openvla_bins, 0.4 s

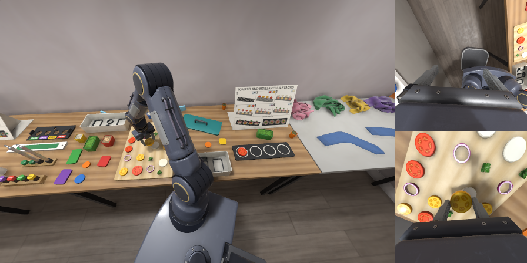R -300 59 810, 0 62 79, 74 -53 41, 54. L -433 332 89, 0 62 79, 34 -74 58, 110. Base. Head -70 52. Camera 1524, 0 -62 -79

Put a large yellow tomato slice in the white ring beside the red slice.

206 123 116 129 137 142 123 128 128 128 128 128 128 255 128 128 128 128 128
